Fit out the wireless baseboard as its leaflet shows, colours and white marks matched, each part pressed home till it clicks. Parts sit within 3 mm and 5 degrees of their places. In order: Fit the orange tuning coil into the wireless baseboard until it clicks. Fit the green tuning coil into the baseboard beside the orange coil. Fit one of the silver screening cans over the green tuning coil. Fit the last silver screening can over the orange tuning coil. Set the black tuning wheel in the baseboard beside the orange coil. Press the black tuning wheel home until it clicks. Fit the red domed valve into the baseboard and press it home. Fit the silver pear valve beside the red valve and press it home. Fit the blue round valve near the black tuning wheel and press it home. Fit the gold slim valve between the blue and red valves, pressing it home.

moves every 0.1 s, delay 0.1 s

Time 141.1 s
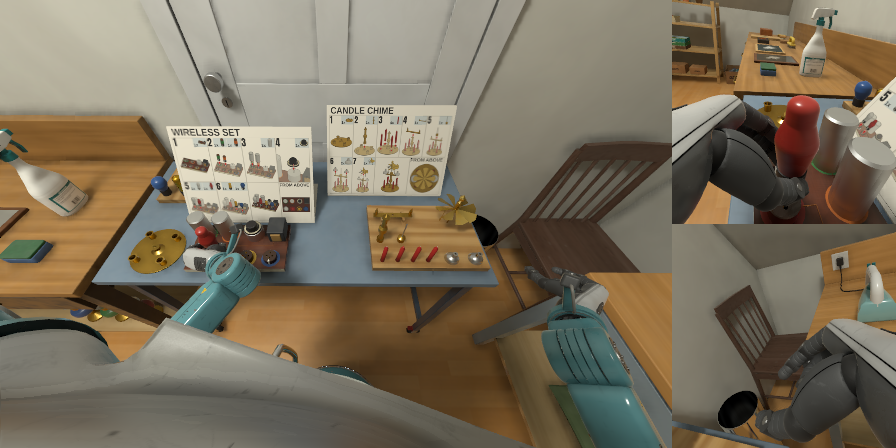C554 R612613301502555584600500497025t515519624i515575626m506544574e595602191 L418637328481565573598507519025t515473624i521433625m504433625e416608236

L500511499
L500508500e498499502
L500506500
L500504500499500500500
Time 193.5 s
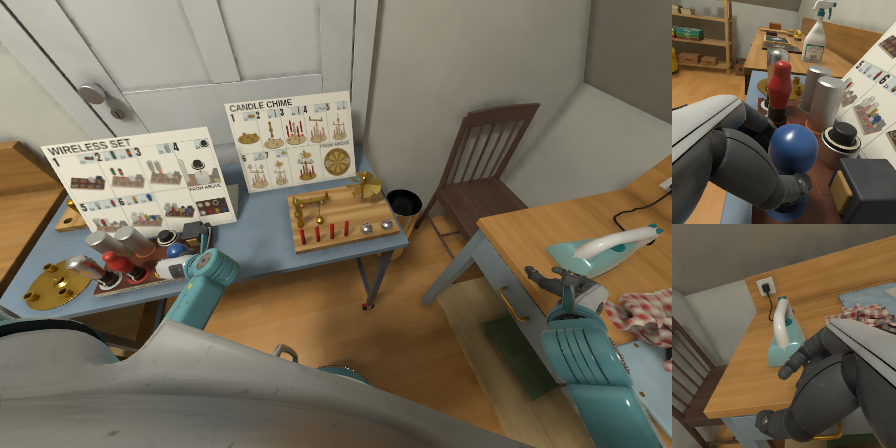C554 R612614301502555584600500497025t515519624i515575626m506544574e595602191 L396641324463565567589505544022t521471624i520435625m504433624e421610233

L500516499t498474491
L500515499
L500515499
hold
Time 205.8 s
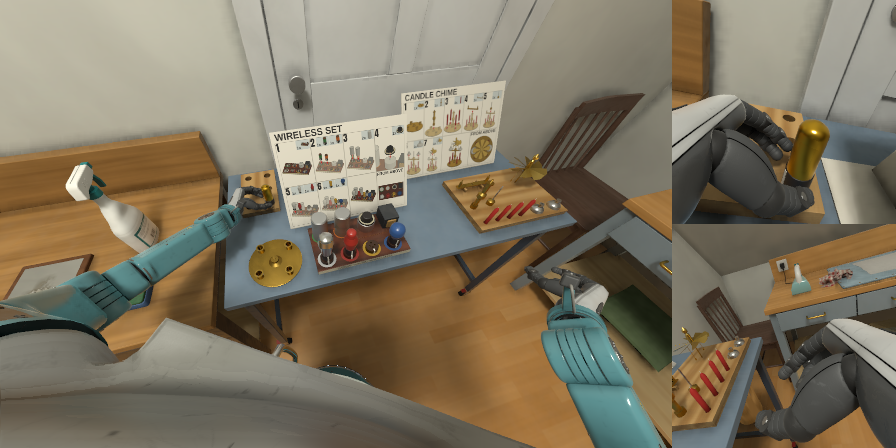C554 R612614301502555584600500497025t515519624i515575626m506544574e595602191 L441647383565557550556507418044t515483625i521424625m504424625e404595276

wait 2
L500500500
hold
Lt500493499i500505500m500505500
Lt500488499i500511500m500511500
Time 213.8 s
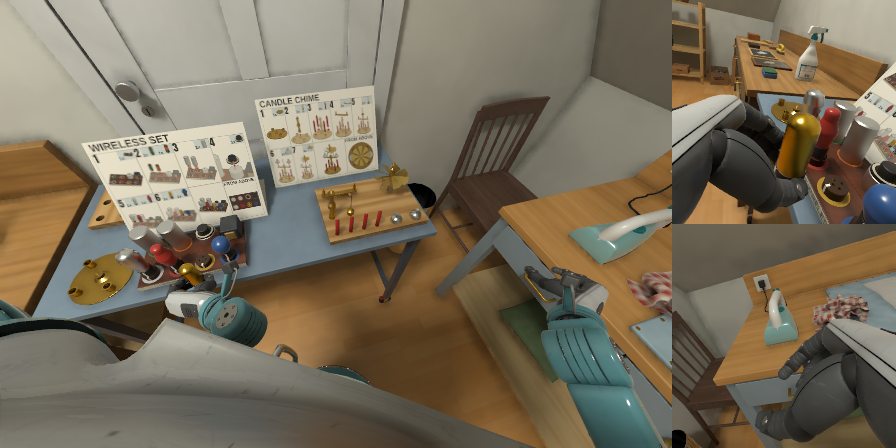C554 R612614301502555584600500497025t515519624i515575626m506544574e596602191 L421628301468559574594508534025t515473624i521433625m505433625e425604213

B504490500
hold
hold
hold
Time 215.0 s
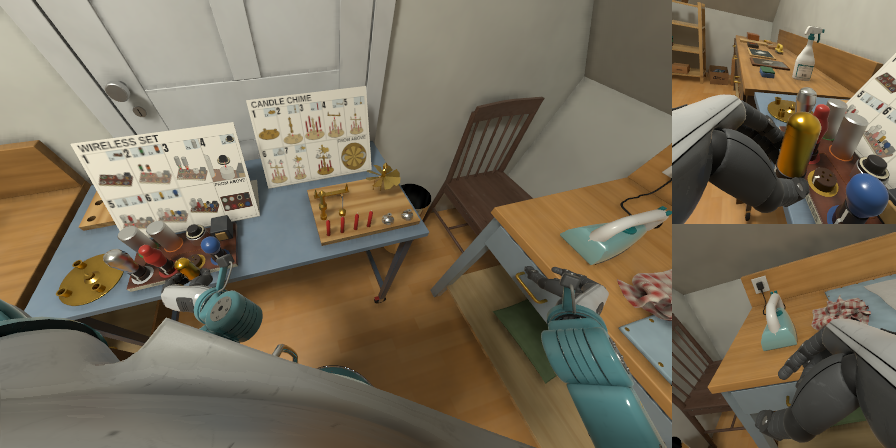C554 R612613301502555584600500497025t515519624i515575626m506544574e595602191 L416625307468559574594508534025t516473624i521433625m505433625e421605218

L466498535e497508524
L468508533e499507521
L475512526e497504518
L482511519500499500500e495501515
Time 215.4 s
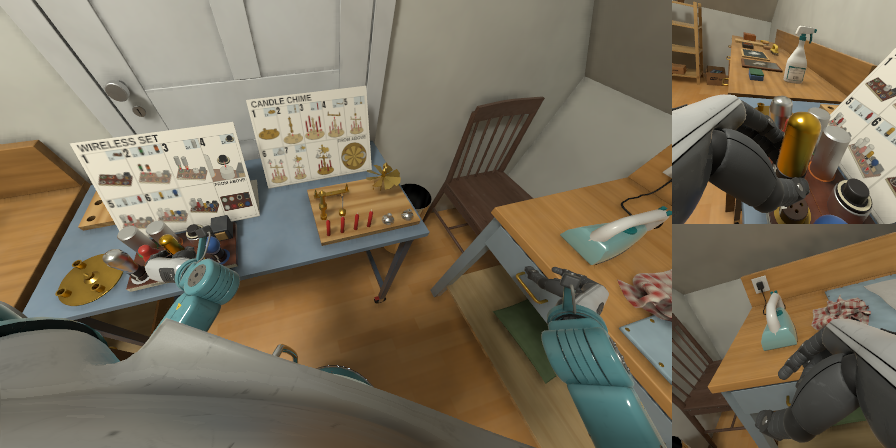C554 R612613301502555584600500497025t515519624i515575626m506544574e595602191 L402625321467559574593508535025t516473624i521433625m505433625e419608227

L490507510e497500509
Le499500503
hold
hold
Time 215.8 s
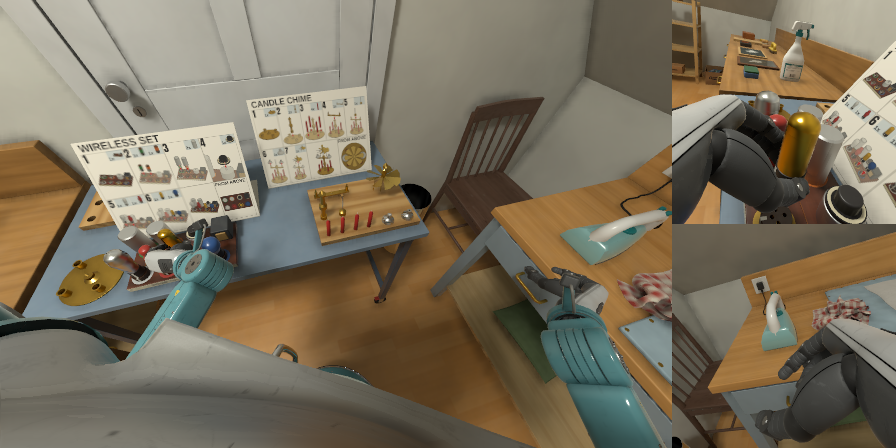C554 R612614301502555584600500497025t515519624i515575626m506544574e595602191 L399628325467559574593508536025t516473624i521433625m505433625e419608229

hold
L501511500499501500500
L501521500
L501525500
L501522499
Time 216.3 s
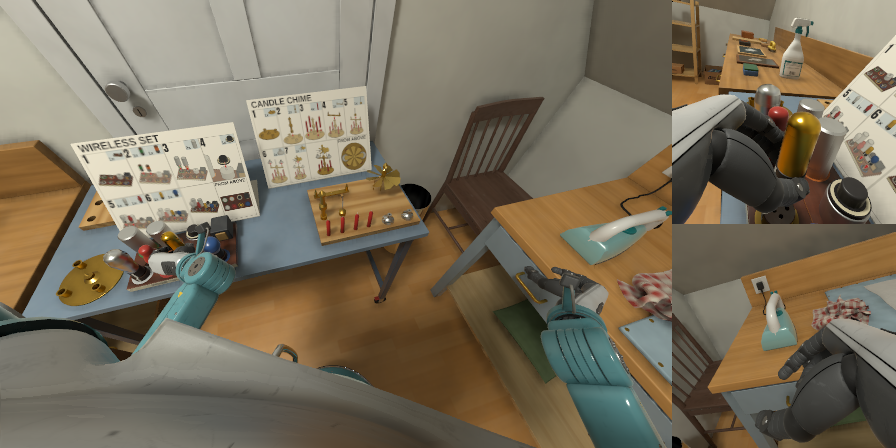C554 R612614301502555584600500497025t515519624i515575626m506544574e595602191 L399634325467559574593508535025t516473624i521433625m505433625e420608229

L501516499
L500510500
L500507500
L500506500
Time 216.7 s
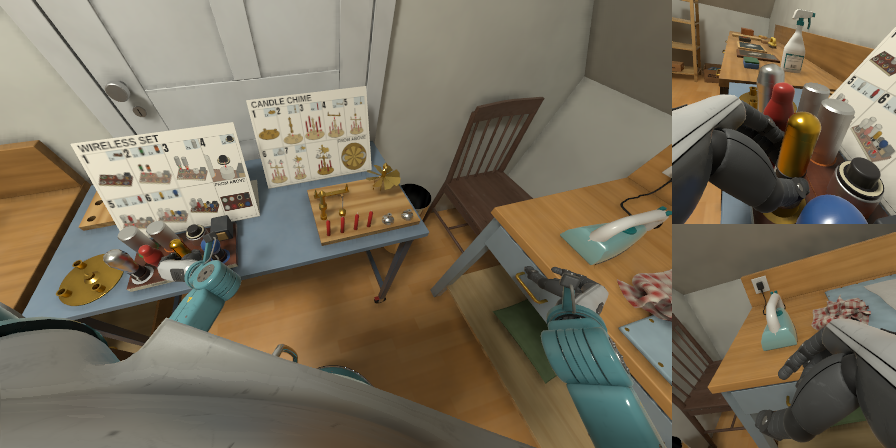C554 R612613301502555584600500497025t515519624i515575626m506544574e595602191 L399640324467559574593508535025t516473624i521433625m505433625e421609229

L500504500
L500503500
hold
hold
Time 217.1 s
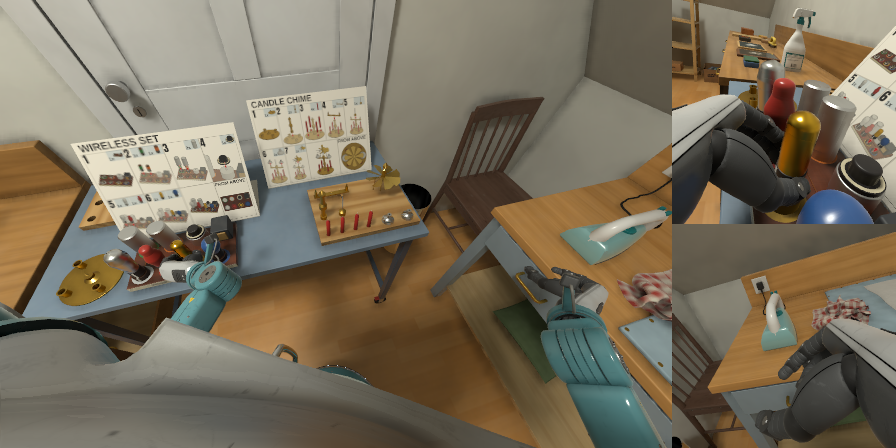C554 R612614301502555584600500497025t515519624i515575626m506544574e595602191 L399641325467559574593508535025t517473624i521433625m505433625e421609229

L500504500
L500506500499501499500e496499500
L500508500499502499500e495499500
L500508500e497499499
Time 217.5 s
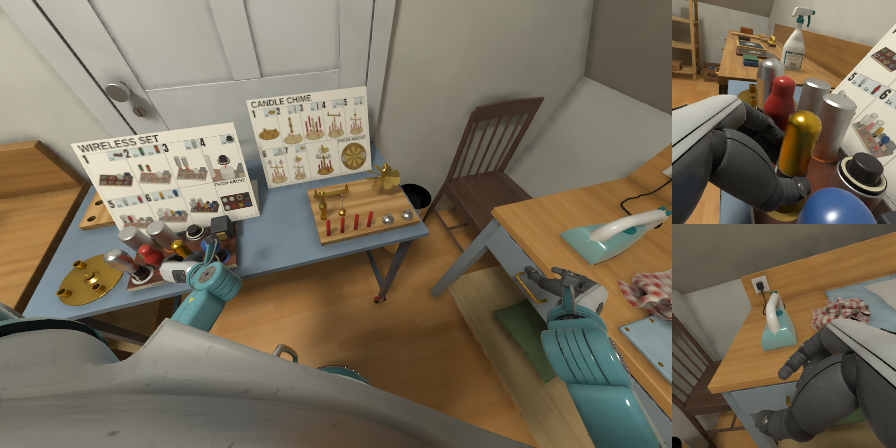C554 R612613301502555584600500497025t515519624i515575626m506544574e595602191 L399642325468559574594508534025t517473624i521433625m505433625e420608229

hold
hold
hold
L501503500499499500500t499490498i499507499m500504499
L501501500t499500500i500501500m500501500
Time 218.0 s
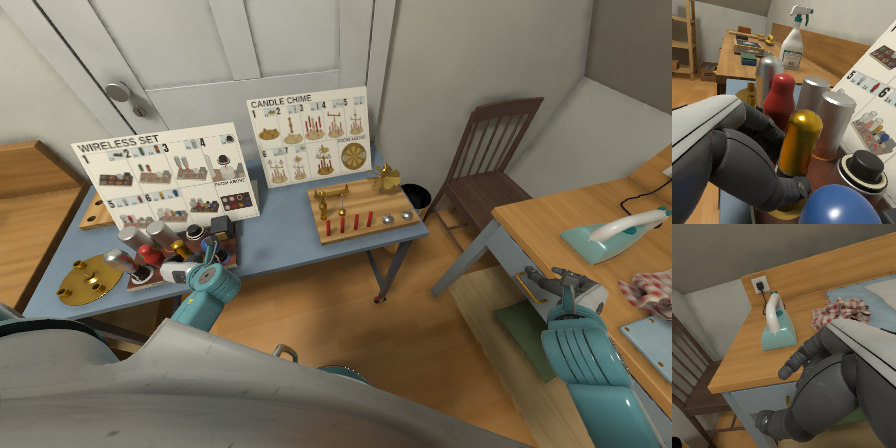C554 R612613301502555584600500497025t515519624i515575626m506544574e595602191 L399642325468559574594508534025t518473624i521433625m505433625e420608229

L501500500t500501500i500499500m500499500
Lt500501500i500499500m500498500
L500500500500499500500t500502500i500498500m500498500
L500498500500499499500t500502500i500498500m500498500
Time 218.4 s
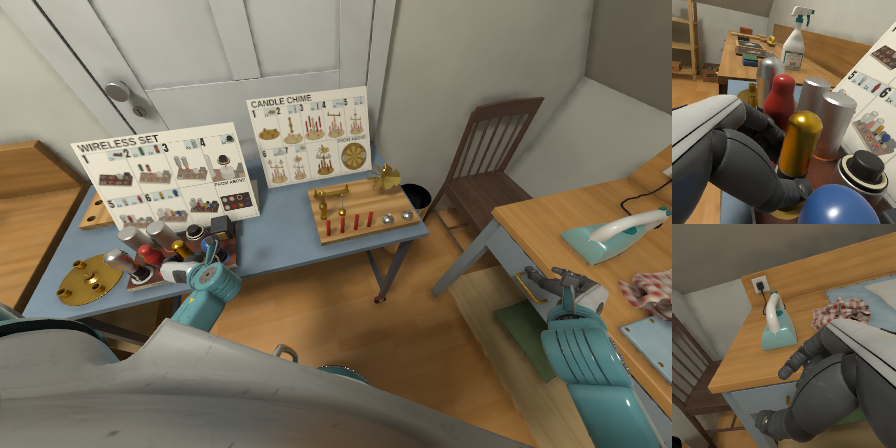C554 R612613301502555584600500497025t515519624i515575626m506544574e595602191 L399642324468560574594508534029t518475624i521431626m505431625e421609229

L500494500501498497500t500502500
L500492500502496495500m500498500
L500494500502497496500t499501500i500499500
Lt498501500
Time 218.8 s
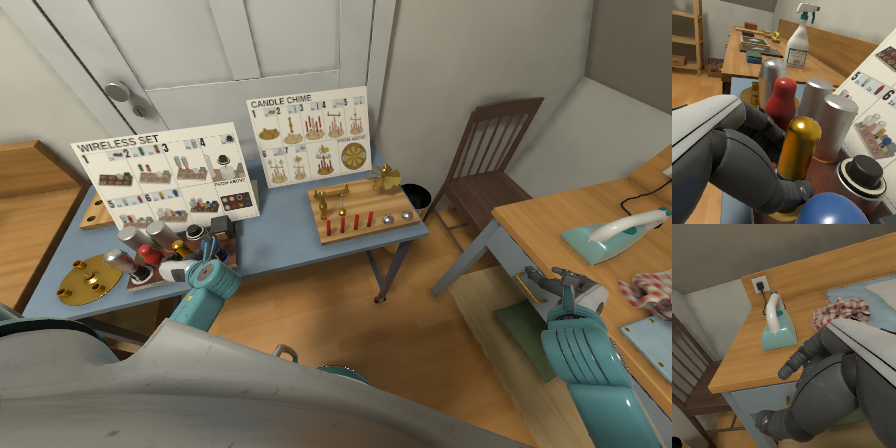C554 R612613301502555584600500497025t515519624i515575626m506544574e595602191 L399639324468560573592503538033t517477624i522429626m505429625e422609229

Lm499499500
Lt498497500i500504500m499503500
Lt499492500i500506500m499508500
Lt500489500i500506500m500511500
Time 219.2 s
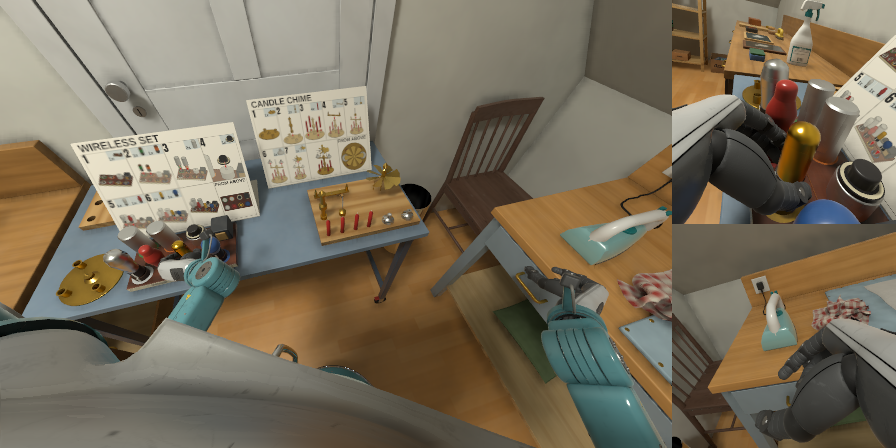C554 R612613301502555584600500497025t515519624i515575626m506544574e595602191 L399639324468560574592502538028t515475624i522432626m504431625e422609229

Lt500499500i500506500m501500500
Lt500495498i499505498m500502498
Lt501483495i499511496m500505497
Lt503472490i499516494m500509496
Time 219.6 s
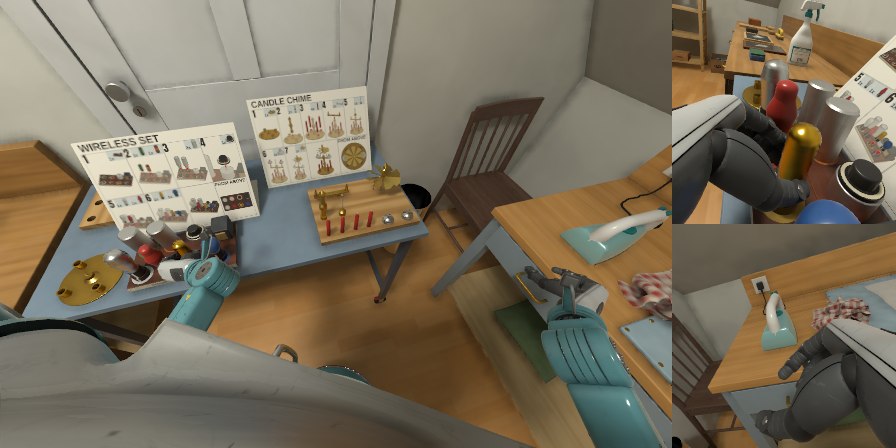C554 R612613301502555584600500497025t515519624i515575626m506544574e595602191 L399639324468560574592502538025t515474624i521435625m504433625e422609229

Lt503475492i499514495m501508497
L500500500500499500500i499515495
hold
L500501500
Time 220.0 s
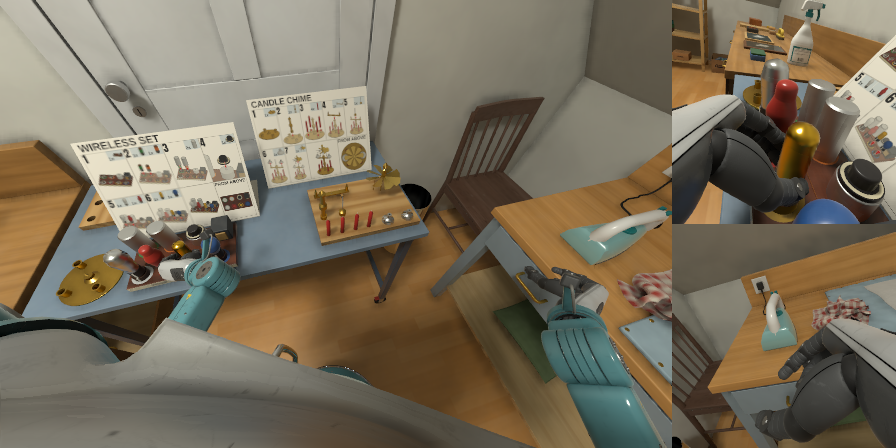C554 R612613301502555584600500497025t515519624i515575626m506544574e595602191 L399639324467560573592502539024t515473624i521435625m504433625e422609229

hold
L500503500500501500500
L499505500500503500500
L499507499500504500500t502475492i499516495m500509498
L500510499500505499500t501472490i499518494m500510497
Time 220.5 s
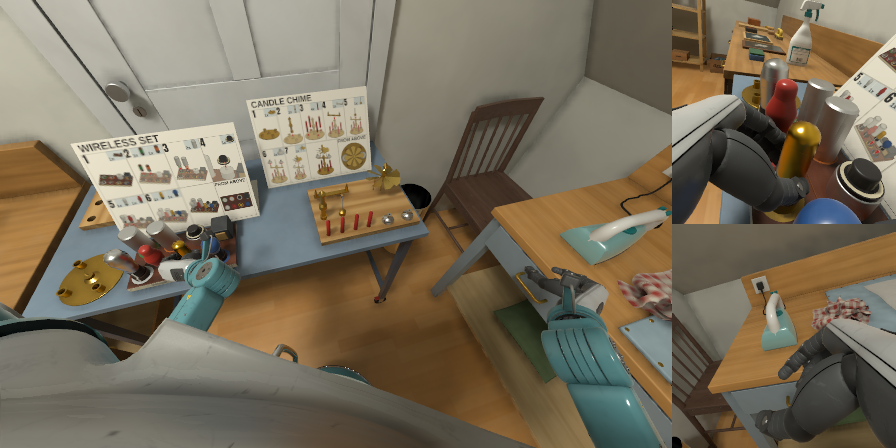C554 R612613301502555584600500497025t515519624i515575626m506544574e595602191 L399640325469559575593503537024t517473624i521435625m505433625e421608228

L500513499499506499500m500509497
L500515499499505499500
L500517499498504499500t500473490
L500516500
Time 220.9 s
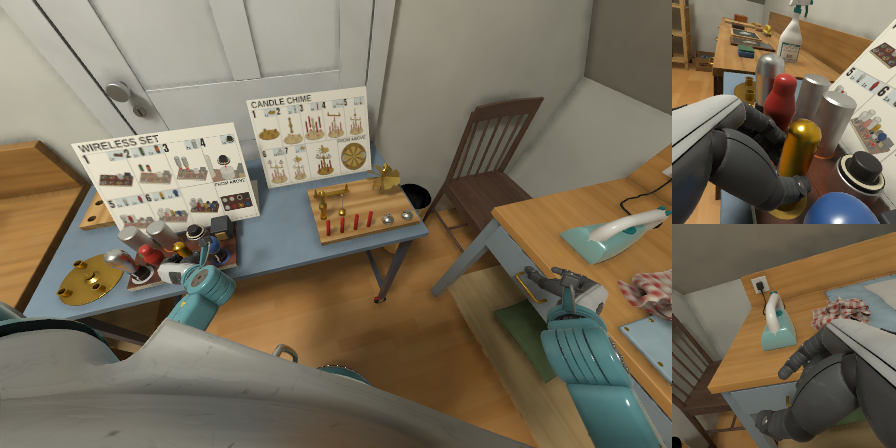C554 R612614301502555584600500497025t515519624i515575626m506544574e595602191 L399642325474558577595502530023t518472624i522435625m505434624e418607226

L500517500498501499500e498500502
Le498500503
hold
L500510501498499498500
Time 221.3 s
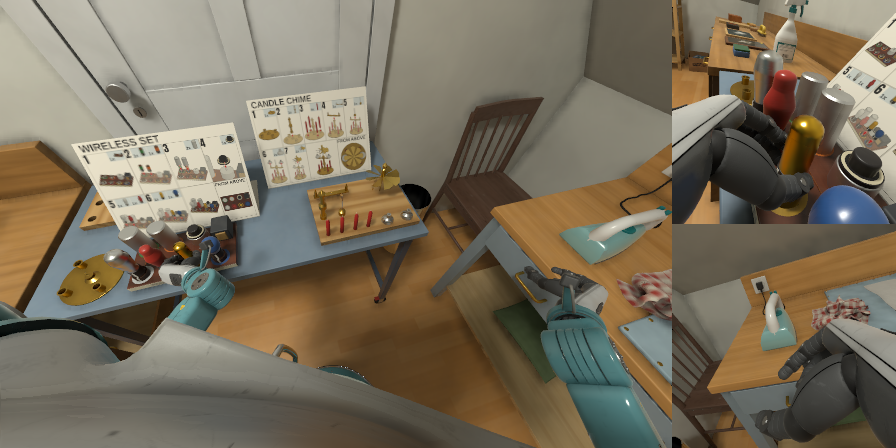C554 R612614301502555584600500497025t515519624i515575626m506544574e595602191 L399643325475558578596503528023t522472624i522434625m505434624e417607226

L500505501498498498500
L500501501498496499500
L500499501498495499500
L500499501499496499500
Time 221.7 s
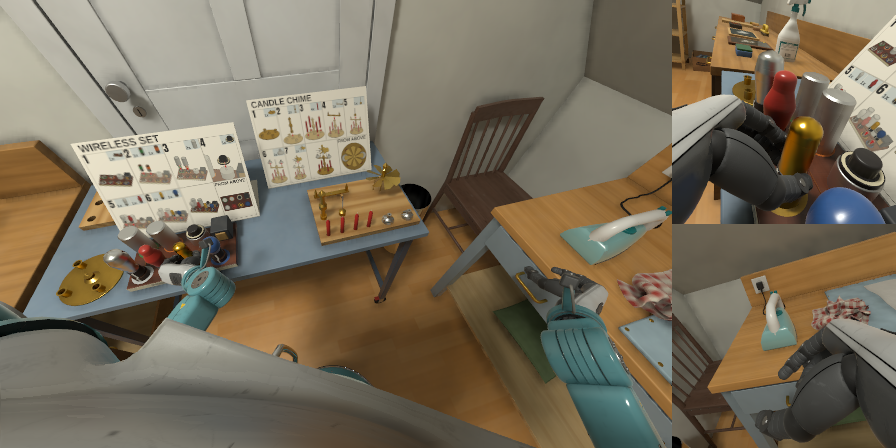C554 R612614301502555584600500497025t515519624i515575626m506544574e595602191 L399642324473559576595503532023t520472624i522434626m504433625e419608227

hold
hold
L499504500500501500500t500481494i499515495m500508497
L499507500500502501500t500482495i499514496
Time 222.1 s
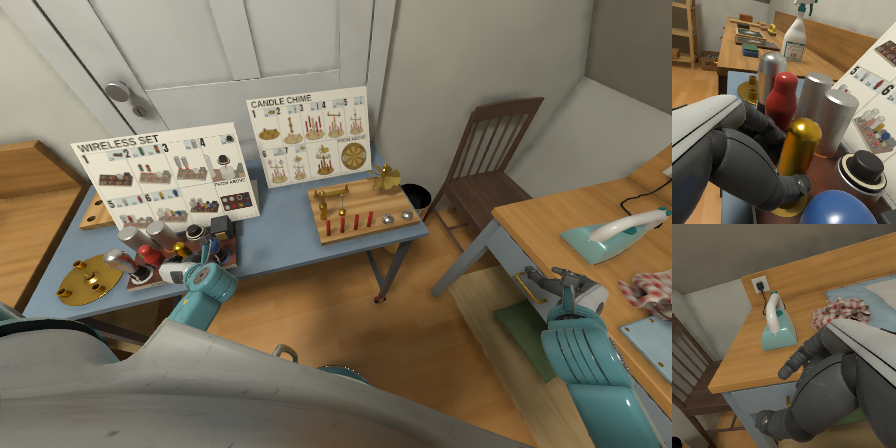C554 R612613301502555584600500497025t515519624i515575626m506544574e595602191 L399642324472560575594502534023t519472624i522434626m504433625e420608227

L499508500500503501500t500479493i499516495
L499509501t499483495i499513496m500507498
Lt499494499i499504499m500502500
Lt499500500i500499500m500499500
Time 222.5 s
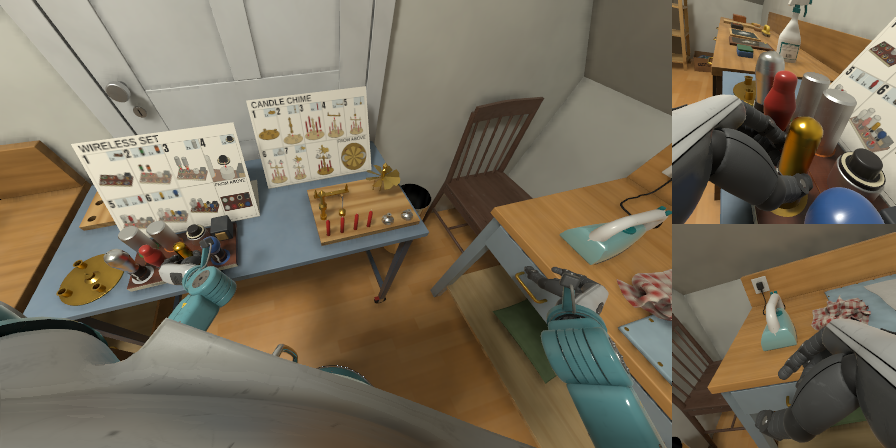C554 R612614301502555584600500497025t515519624i515575626m506544574e595602191 L399642325474558577595503531023t521472624i522434626m504433625e418607227

L500507501t499501500i500499500m500498500
L500504501499499499500t498501500i500498500m500498500
L500500500t498501500i500498500m500497501
L500498500500498499500t498505500i500494500m500494501
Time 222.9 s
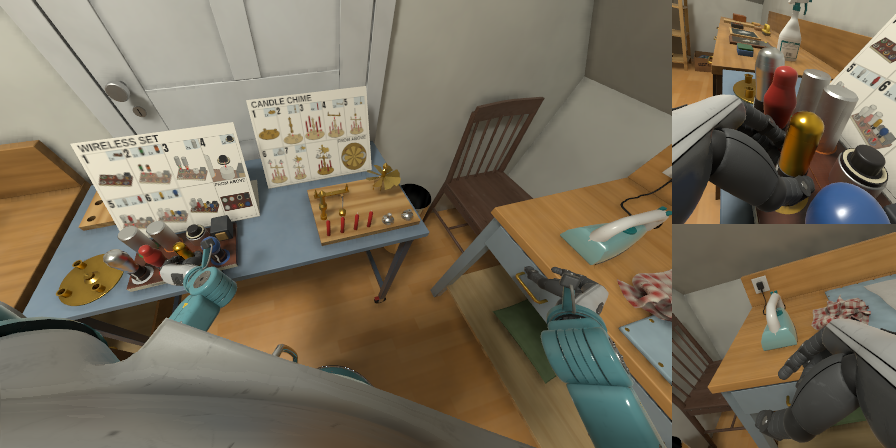C554 R612614301502555584600500497025t515519624i515575626m506544574e595602191 L399643324473559576595503531029t521475624i522431626m504431624e419607227

Lt496509500i499493500m500491501
Lt496508500m500495500
Lt497504500
hold
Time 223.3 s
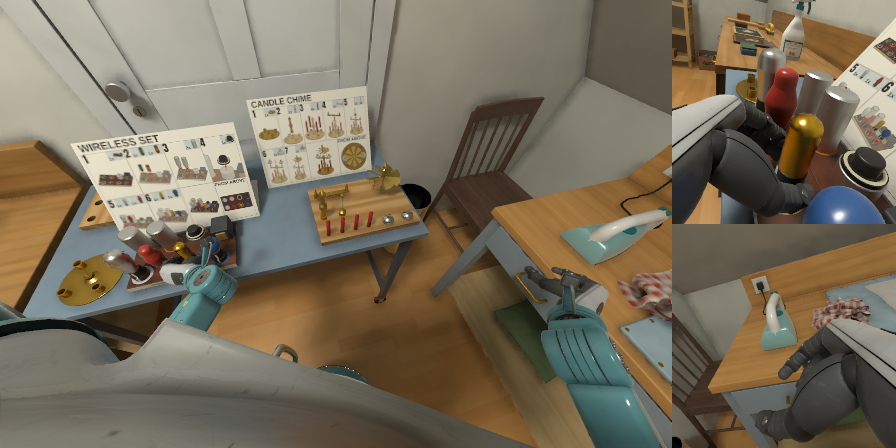C554 R612613301502555584600500497025t515519624i515575626m506544574e595602191 L399643324473560576594502533044t517483624i521424626m504424625e420608227

Lt499499500
L502496496
L505489488
L507483481e498495484
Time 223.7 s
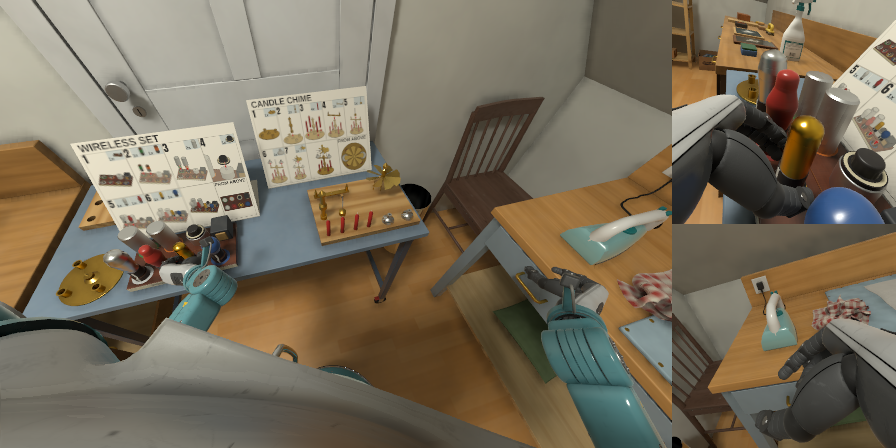C554 R612613301502555584600500497025t515519624i515575626m506544574e595602191 L400641322473559576595502533044t515482624i521424626m504424625e420607225

L509480478500499501500e499494482
L512477484500501501500t500506500i500495500m500495500e499494485
L517474494500506500500t500511500i500489500m500489500e497495491
L521470506501511500500t500516500i500485500m500485500e493497498
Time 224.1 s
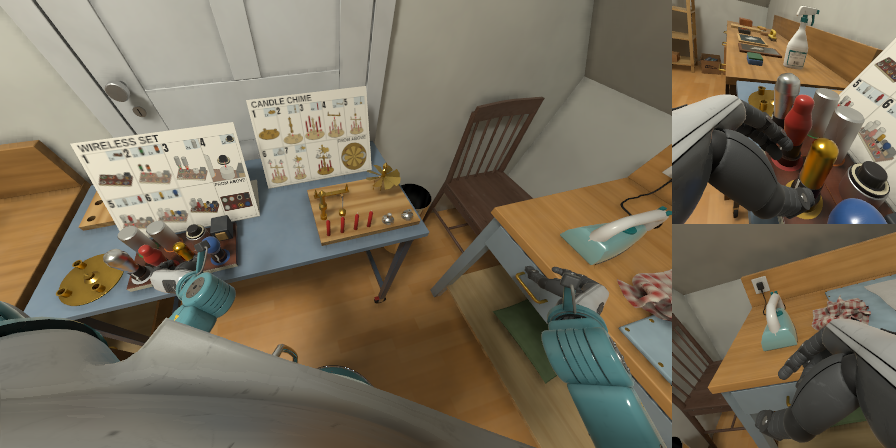C554 R612613301502555584600500497025t515519624i515575626m506544574e595602191 L406631316475559576596502530053t515487624i521419626m504419625e419605219

L524466515502514500500t500513500i500487499m500487500e490498506
L527464521502516500500e489500513
L528466524502517500500t500504500e488501518
L528470524502518500500i500499500
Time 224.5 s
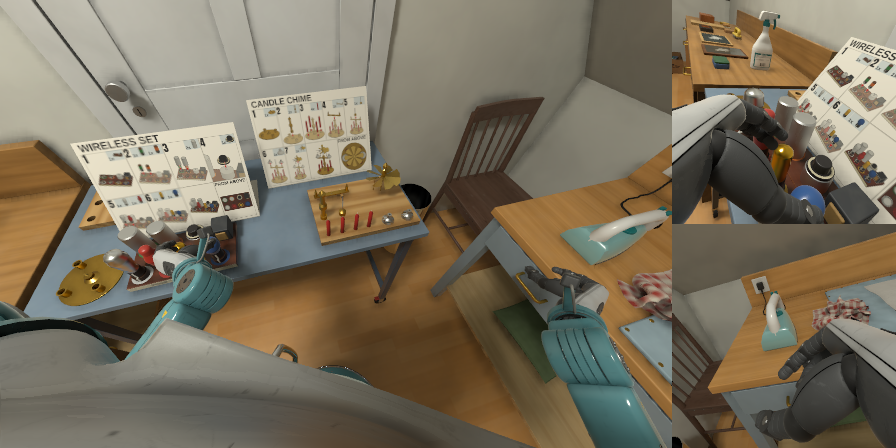C554 R612613301502555584600500497025t515519624i515575626m506544574e595602191 L417617324492558581600502508079t515500624i521406625m504406625e415605223

L529476524502518499500
L529483524501518499500
L528489524501518499500e488499521
L528496524502518499500e486497520
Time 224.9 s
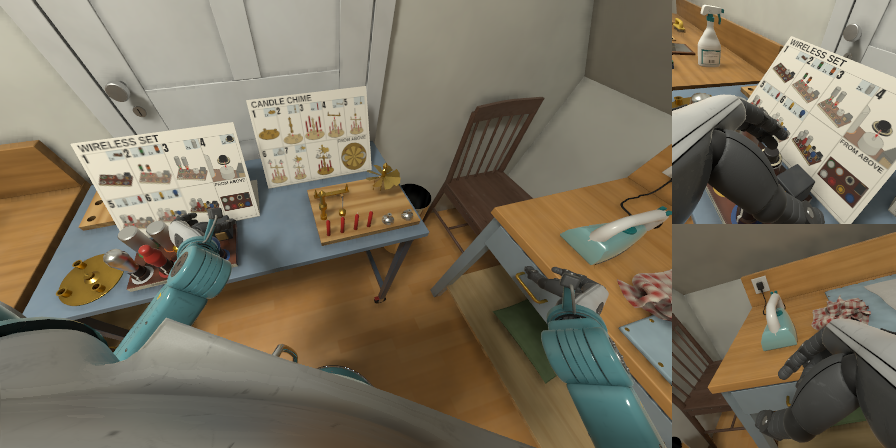C554 R612613301502555584600500497025t515519624i515575626m506544574e595602191 L430609334514556581598501483080t515501624i521406625m504406625e411605232

L528503524502518499500e488497519
L528507524501518499500e490497518
L527508523501517499500e491496518
L523508520501515499500e492496516
